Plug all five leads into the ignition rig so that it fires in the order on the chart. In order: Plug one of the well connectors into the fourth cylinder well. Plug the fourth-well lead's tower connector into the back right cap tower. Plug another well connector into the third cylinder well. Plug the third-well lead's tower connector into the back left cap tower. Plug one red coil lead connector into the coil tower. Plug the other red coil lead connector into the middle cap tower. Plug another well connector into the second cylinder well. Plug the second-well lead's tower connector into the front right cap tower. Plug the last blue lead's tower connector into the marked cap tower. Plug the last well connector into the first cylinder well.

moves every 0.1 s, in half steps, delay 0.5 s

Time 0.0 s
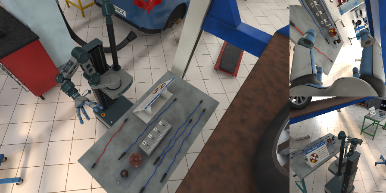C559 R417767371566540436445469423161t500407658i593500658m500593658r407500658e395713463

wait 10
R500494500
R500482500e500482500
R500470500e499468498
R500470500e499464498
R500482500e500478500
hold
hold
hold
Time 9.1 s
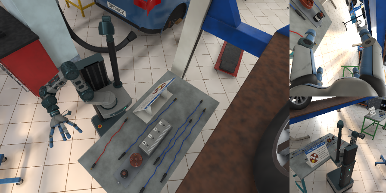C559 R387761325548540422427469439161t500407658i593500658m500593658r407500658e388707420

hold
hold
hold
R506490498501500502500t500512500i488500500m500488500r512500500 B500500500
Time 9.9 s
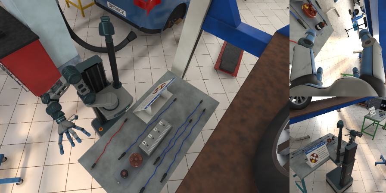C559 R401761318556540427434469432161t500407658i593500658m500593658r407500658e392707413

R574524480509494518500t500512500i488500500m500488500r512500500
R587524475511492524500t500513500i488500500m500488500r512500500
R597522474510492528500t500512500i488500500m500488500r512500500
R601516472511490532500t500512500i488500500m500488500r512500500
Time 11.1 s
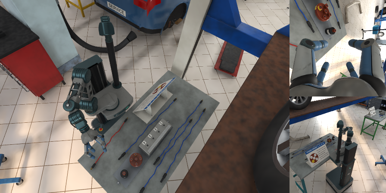C559 R440768307543570442458459419085t500450657i554500658m500554658r446500658e408709413

R601502472500488536500t500506499i494500498m500494498r506500498
R602504472496488536500t500501500i499500500m500499500r501500500
R603506474496488536500i499500500m500499500r501500500
R603510474495490534500i501500501
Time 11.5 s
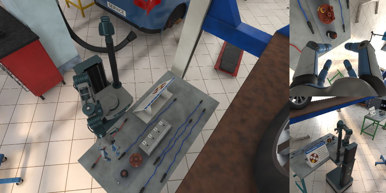C559 R461769302529581448476454415057t500464658i539500658m500539658r461500658e412709400

R604514471493490534500
R602520472491490533500
R602526472491490533500
R602532470488490532500
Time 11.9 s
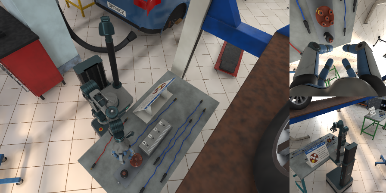C559 R482769296512586451497451413047t500468657i533500657m500533657r466500657e429707383

R602540470487490530500
R598552471488492526500
R592562471487492524500
R584576472488494521500
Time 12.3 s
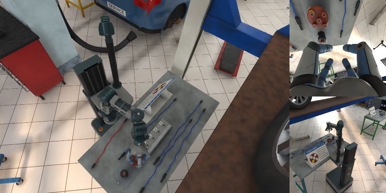C559 R503772291496585448515449415049t500466657i534500658m500534657r466500657e458708371

R578590474490494519500
R570602475490496514500
R560608478490496512500
R553606481491496510500
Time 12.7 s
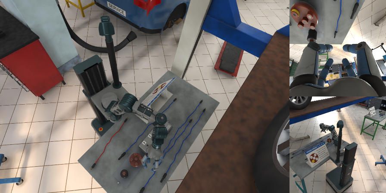C559 R524779285482579442531449420049t500466657i534500658m500534657r466500657e488717366

R546602481493496509500
R536588483496496506500
R525572487497496503500
R509554490
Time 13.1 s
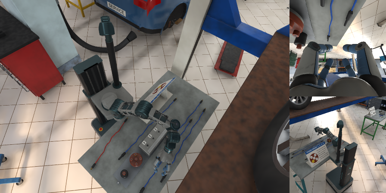C559 R541797281474573436541448425049t500466657i534500658m500534657r466500657e512734363

R502542495
R501524496
hold
R499500498
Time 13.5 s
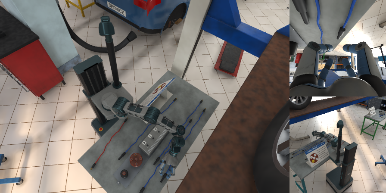C559 R552817278471568433546448428049t500466657i534500658m500534657r466500657e526754363

hold
R499502498
R501512496501500502500
R502524493
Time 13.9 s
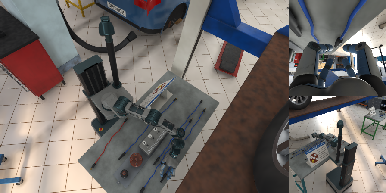C559 R553826277471567432547447429049t500466657i534500658m500534657r466500657e528761363

R502532495
R501532497
R500528500
R502524499
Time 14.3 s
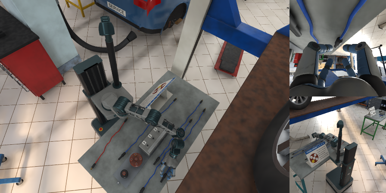C559 R553826277472567432547447429049t500466657i534500658m500534657r466500657e527761363

hold
R498512501
Rt500497501i504500501
Rt500496501i505500501
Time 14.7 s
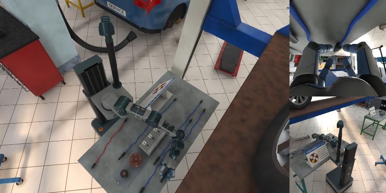C559 R553832276471567432547448429049t500466657i534500658m500534657r466500657e529768362

Rt500503501i497500501m500494500r506500500
R499508498t500509501i491500501m500488500r512500500
R499506498t500509501i491500501m500488500r512500500
R497504499t500502499i495500498m500493497r507500497
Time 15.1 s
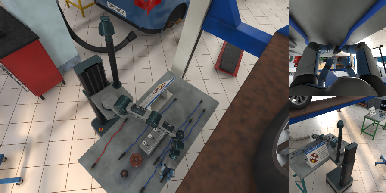C559 R554834276471567431547447429046t500469656i531500657m500534657r466500657e529769363

R496506499t500511493i481500489m500481489r519500489
R497508499t500521486i467500478m500470479r530500479
hold
Rt500521488i467500478m500482487r518500487
